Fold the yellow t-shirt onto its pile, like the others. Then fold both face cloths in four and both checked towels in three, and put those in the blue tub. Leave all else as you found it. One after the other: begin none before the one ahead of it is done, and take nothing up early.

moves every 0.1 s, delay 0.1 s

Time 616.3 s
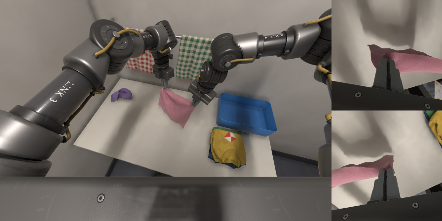C556 R540625345489599509575514435003e603535324 L502630376511599491575486435004e466546326 E500556

R508510508501489499500 L501523499501489500500
R500512498501493499500 L496522494501493500500
R493515489502498499500 L492519489501497499500
R488518483502500499500 L489516484502499499500
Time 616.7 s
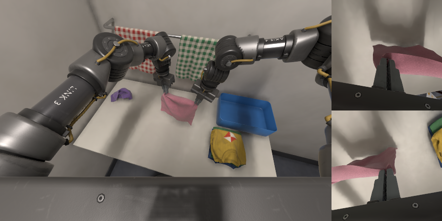C556 R542630347489599509582514445003e603538324 L502640374512599493582487445004e459551328 E500556

R485520479502500498500 L487515481502500499500
R486519479 L487514481502500498500
R487519480501500499500 L488515482
R488518482501500499500e484512506 L489515484501499499500
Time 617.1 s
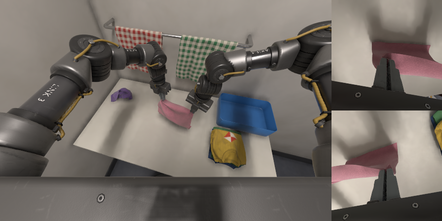C556 R537639338491599511583514445003e597545327 L497646366514599497582486445004e443554330 E500556

R489517482502500499500e483511506 L490515484e477511499
R488517481e483513505 L490515484501500499500
R488517481501500499500e483515505 L489515484501500499500
R487517482e480515504 L489513485501499499500
